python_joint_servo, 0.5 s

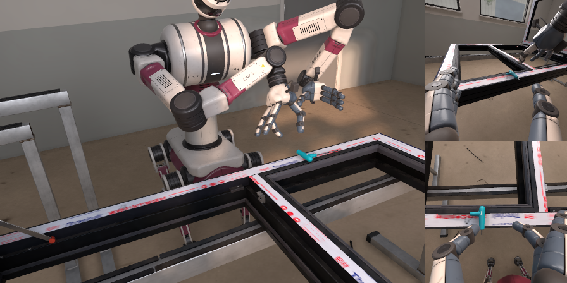R joints 102 -5 107 101 -141 -115 172, 605 110 796, 49 -3 -87, 5 -100 6, 60, tips 0 -40 145, 23 101 131, 0 37 147, -23 102 129. L joints 154 40 -42 144 -86 106 65, 469 335 811, 90 -42 -13, -43 -90 2, 126, tips 0 76 145, 23 -74 147, 0 -74 147, -23 -74 147. Torso joints 36. Camera 1382 -423 1185, -86 30 -41, 36 93 -8
right.servo_j([1.778, -0.090, 1.873, 1.763, -2.462, -2.008, 3.007])
right.gripper.move(0.060)
right.move_thumb(0.000, -0.040, 0.145)
right.move_index(0.023, 0.101, 0.131)
right.move_middle(0.000, 0.037, 0.147)
right.move_ring(-0.023, 0.102, 0.129)
left.servo_j([2.687, 0.698, -0.740, 2.512, -1.497, 1.857, 1.129])
left.gripper.move(0.126)
left.move_thumb(0.000, 0.076, 0.145)
left.move_index(0.023, -0.074, 0.147)
left.move_middle(0.000, -0.074, 0.147)
left.move_ring(-0.023, -0.074, 0.147)
torso.move(0.036)

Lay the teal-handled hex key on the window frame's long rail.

finish()
